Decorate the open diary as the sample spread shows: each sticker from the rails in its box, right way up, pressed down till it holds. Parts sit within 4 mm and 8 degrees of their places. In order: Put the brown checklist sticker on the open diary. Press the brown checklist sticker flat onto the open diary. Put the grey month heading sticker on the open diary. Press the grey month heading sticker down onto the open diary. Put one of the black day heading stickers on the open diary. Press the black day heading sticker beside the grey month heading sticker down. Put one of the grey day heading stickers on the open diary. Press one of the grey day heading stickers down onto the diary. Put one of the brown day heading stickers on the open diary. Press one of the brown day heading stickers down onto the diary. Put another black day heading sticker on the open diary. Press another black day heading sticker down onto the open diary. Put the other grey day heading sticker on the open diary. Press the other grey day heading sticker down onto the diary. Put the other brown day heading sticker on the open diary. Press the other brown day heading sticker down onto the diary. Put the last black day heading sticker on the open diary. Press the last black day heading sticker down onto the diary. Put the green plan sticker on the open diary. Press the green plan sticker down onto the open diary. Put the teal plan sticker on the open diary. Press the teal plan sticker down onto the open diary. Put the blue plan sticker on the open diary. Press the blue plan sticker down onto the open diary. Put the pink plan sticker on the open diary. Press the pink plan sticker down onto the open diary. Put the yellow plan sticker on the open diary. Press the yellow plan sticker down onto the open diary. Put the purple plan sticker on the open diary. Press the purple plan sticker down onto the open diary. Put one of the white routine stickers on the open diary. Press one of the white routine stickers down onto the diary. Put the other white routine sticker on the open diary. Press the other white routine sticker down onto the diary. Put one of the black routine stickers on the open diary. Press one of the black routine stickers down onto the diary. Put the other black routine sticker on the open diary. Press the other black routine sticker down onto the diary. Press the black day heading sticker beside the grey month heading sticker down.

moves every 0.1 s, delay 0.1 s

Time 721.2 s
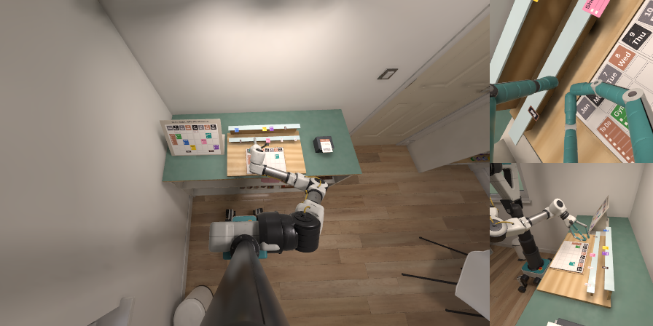C568 R517768397498575567503567425012t500474699i505502698m494502698e597716303

R459503523524500501500
R460502524524500501500
R460503524524500501500
R460504524524500501500
R460504524523499501500
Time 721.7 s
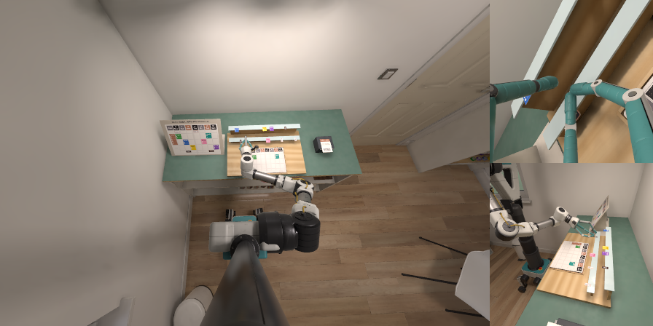C568 R501768409498549587502587451012t500474699i505502698m494502698e582725302

R460504523522499501500
R466502520520499501500
R473501516516499501500
R483500509
R491499504
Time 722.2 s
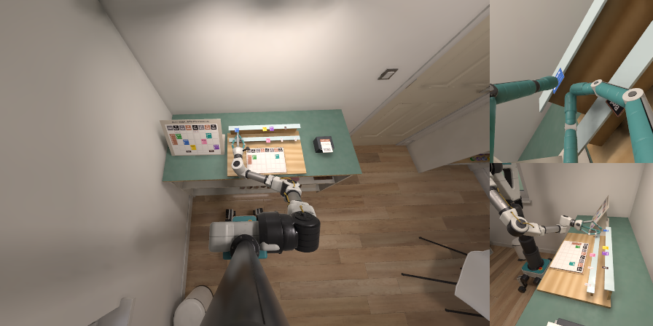C568 R488768419497523597501597477012t500474699i505502698m494502698e566729304

R497499501502500500500
R499499500501500500500
hold
R499499499
R499499501
R499499507
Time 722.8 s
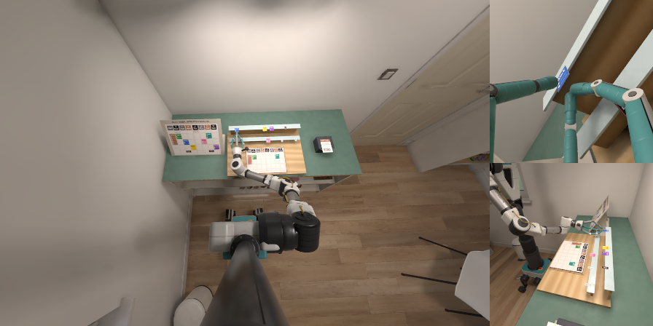C568 R487768420497521598501598479012t500474699i505502698m494502698e563729305

R498499511
R498498513
R499498511
R499496507
R499497504
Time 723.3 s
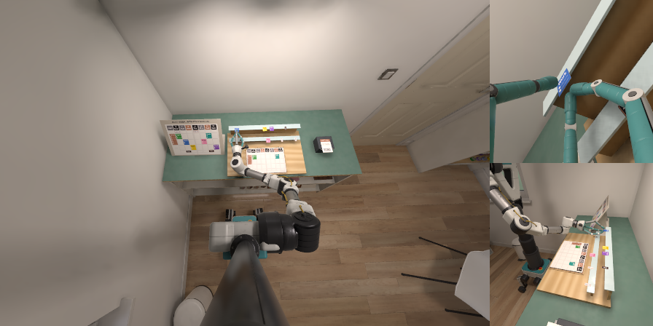C568 R486768423497521598501598479012t500474699i505502698m494502698e561728306

R499497501
hold
hold
hold
Rt500503501
hold
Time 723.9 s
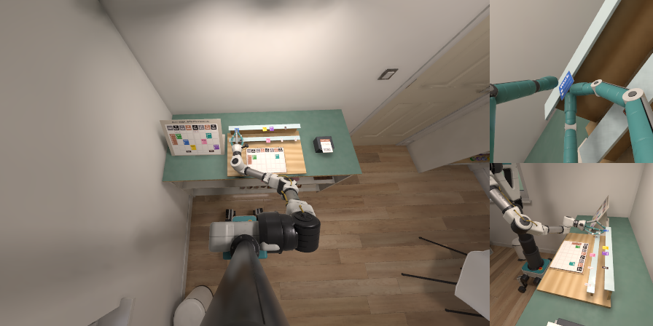C568 R486767425497521598501598479012t500475699i505502698m494502698e561727307

hold
Rt500503501
Rt500504500
Rt500504500
Rt500505500
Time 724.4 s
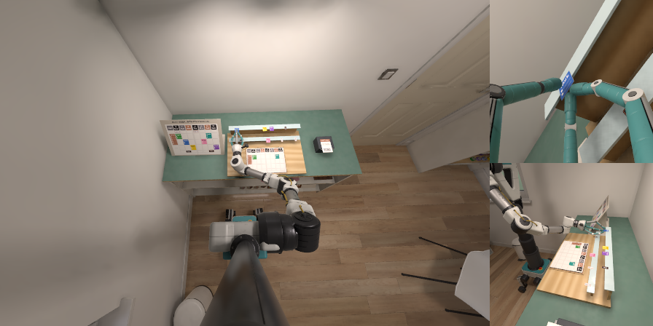C568 R486767425497521598501598479008t500480701i505502698m494502698e561727307

Rt500505500
Rt500505499
Rt500506499
Rt500505499
hold
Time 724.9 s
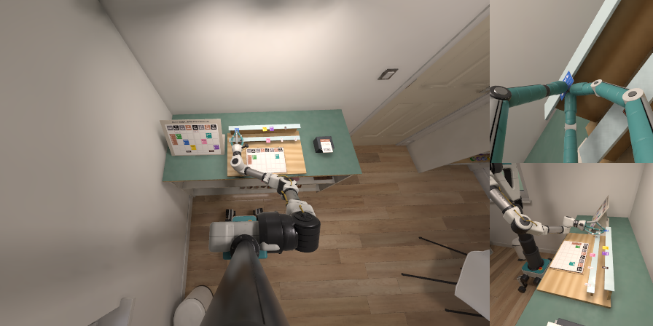C568 R486767425497521598501598479002t500488700i505502698m494502698e561727307

Rt500505499
Rt500506499
hold
Rt500506498
Rt500506498
hold
Rt500506498
R499499499
R499497499t500505498
R499494499
R499492499
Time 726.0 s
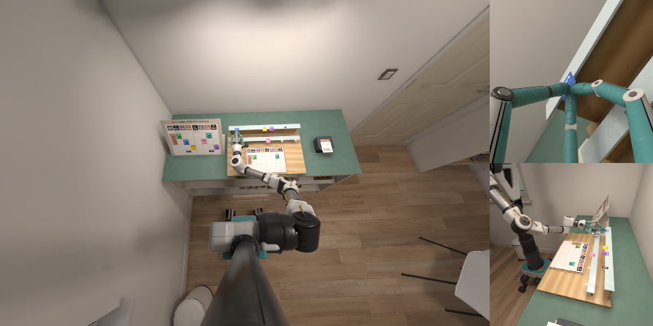C568 R486766425497521598501598479001t500492699i505503698m495503698e561727307

R499489496498500500500
R500487491495500500500t500502499
R500487484490500500500t500501500
R500488478485500499500t500499500
R502491475482500499500
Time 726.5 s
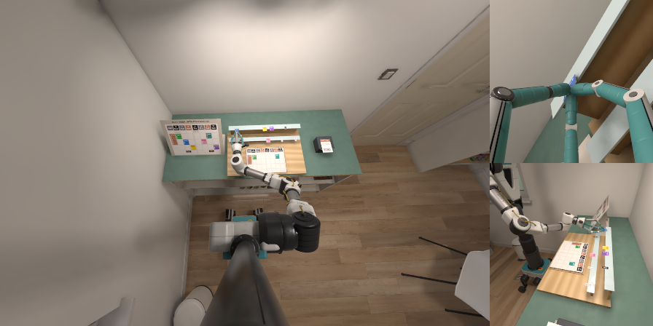C568 R487763422497527596501596473001t500492699i505503698m495503698e564727306

R505494474481500499500t500499500
R513497473481500499500t500500501
R524500472481500499500
R536503470481500499500t500502500
R544505468480500499500t500501499
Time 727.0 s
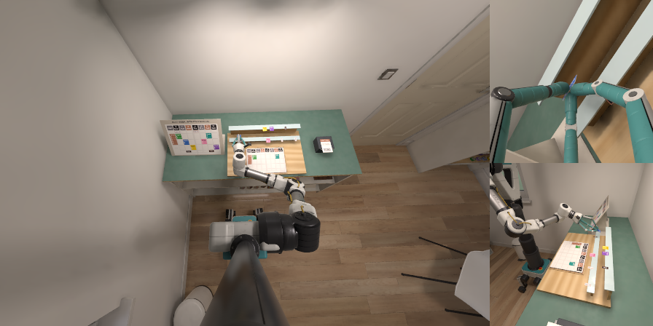C568 R492763411497552586502586448001t500490700i505503698m494503698e571727304

R547507466479500499500t500502499
R545508464478501499500t500502498
R541511462478501499500
R536513461479500498500
R533514461480500498500t500501500
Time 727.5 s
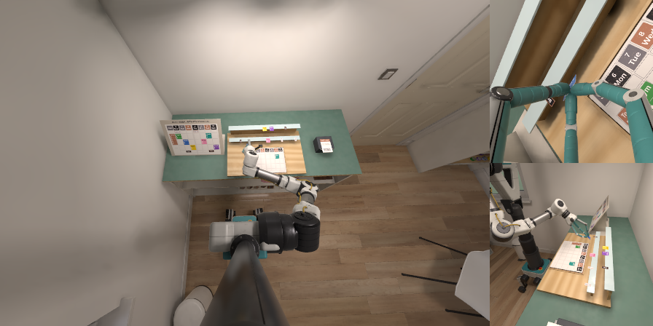C568 R510769395497574567502567426001t500491699i505503698m495503698e587724300

R531514462480500499500t500501501
R530515462480500499500t500503501
R529515463481500499500t500502501
R526513466483500499500
R521511472486500499500t500501499
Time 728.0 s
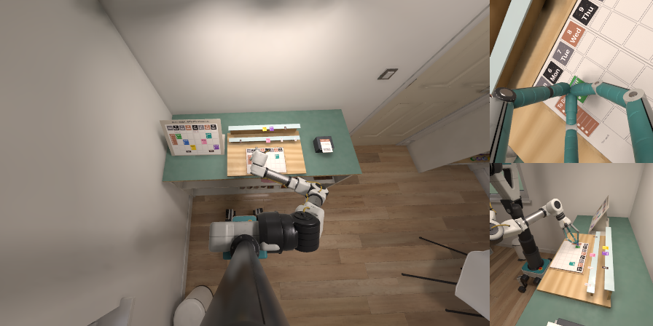C568 R523776379498589545503545411001t500492701i505503698m495503698e598720296

R515507481490500499500t500500499
R508504489494500499500t500497499
Rt500498499
hold
Rt500501500
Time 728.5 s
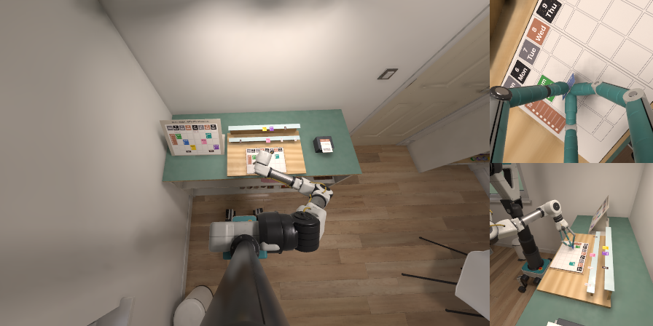C568 R528779372499594534504534406002t500489699i505503698m495503698e602718294

Rt500502500
hold
hold
Rt500502500
Rt500497499
